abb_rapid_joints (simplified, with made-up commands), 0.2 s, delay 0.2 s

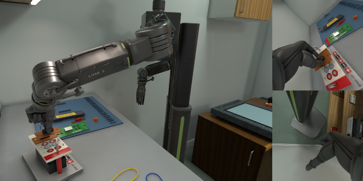R joints -58 10 -3 132 3 -72 -75, 86 -249 804, -5 -60 -80, 10 79 -60, 81, tips 13 -10 103, 18 89 104, 3 90 105, -11 90 102, -24 88 86. L joints 50 80 -68 66 130 -60 -80, 454 533 991, 0 0 -100, -67 74 -1, 1, tips 12 -30 105, 13 -50 106, 5 -38 53, -8 -35 48, -18 -34 44. Torso joints 841. Base. Camera 220 1046 1285, -6 -95 -31, -100 5 3
T_ROB_R: MoveAbsJ [-57.9,10.3,-2.5,131.6,3.1,-71.9,-74.5], v10, fine, tool0;
T_ROB_R: g_MoveTo 80.6;
T_ROB_R: Set_thumb [12.6,-10.4,103.3];
T_ROB_R: Set_index [17.7,89.0,104.3];
T_ROB_R: Set_middle [3.3,89.6,105.3];
T_ROB_R: Set_ring [-10.5,89.9,102.2];
T_ROB_R: Set_little [-23.7,87.9,85.8];
T_ROB_L: MoveAbsJ [50.5,80.0,-68.1,65.6,130.1,-59.7,-80.1], v10, fine, tool0;
T_ROB_L: g_MoveTo 0.9;
T_ROB_L: Set_thumb [12.3,-30.4,104.7];
T_ROB_L: Set_index [13.1,-49.7,105.5];
T_ROB_L: Set_middle [5.4,-38.0,53.0];
T_ROB_L: Set_ring [-8.3,-34.6,47.9];
T_ROB_L: Set_little [-18.0,-33.9,43.6];
Set_torso [840.7];
Set_base [0.0,0.0,0.0];

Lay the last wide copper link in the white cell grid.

T_ROB_R: Set_thumb [12.5,-10.3,103.3];
T_ROB_L: MoveAbsJ [48.1,77.5,-68.1,60.4,132.0,-60.4,-85.8], v150, fine, tool0;
T_ROB_L: g_MoveTo 0.0;
T_ROB_L: Set_thumb [13.7,-43.9,99.8];
T_ROB_L: Set_index [15.2,-36.6,101.1];
T_ROB_L: Set_middle [5.4,-38.0,52.9];
T_ROB_L: Set_ring [-8.3,-34.7,47.7];
T_ROB_L: Set_little [-17.5,-33.1,44.5];
Set_base [0.1,0.0,0.0];
